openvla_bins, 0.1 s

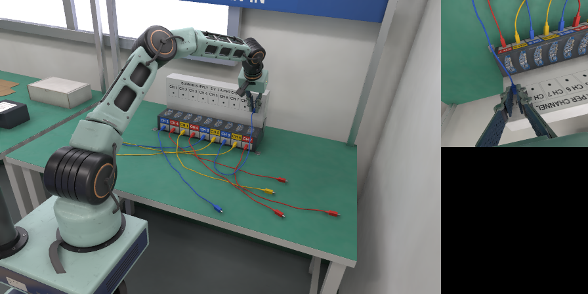R 133 -156 1285, 11 53 84, -94 -23 27, 11. Base. Camera 674, 6 -86 -50

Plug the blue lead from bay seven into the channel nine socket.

129 127 131 128 128 128 0 128 128 128
